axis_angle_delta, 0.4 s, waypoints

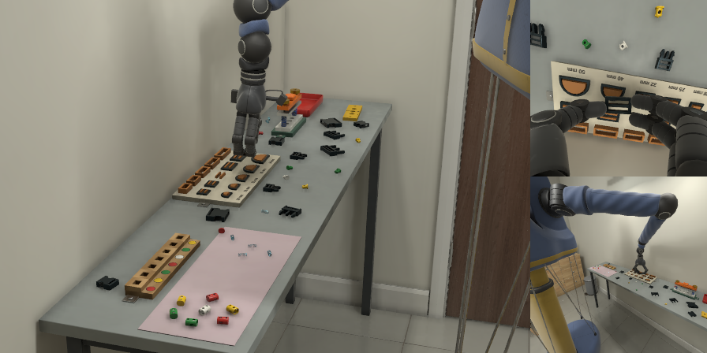R 561 -600 63, 6 -3 -100, 24 97 -1, 34, tips 0 -30 159, 15 27 160, -15 27 160. Base. Camera 647 1338 722, -6 -93 -35, -100 6 1

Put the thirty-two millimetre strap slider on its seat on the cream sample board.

position: 6.9 2.9 -1.9; rotation: -0.06 -0.31 -0.95 6.5; gripper: 2.0; thumb: 0.0 0.7 -0.3; index: 0.0 -0.6 -0.2; middle: 0.0 -0.6 -0.2
base: 0.0 0.0 0.0
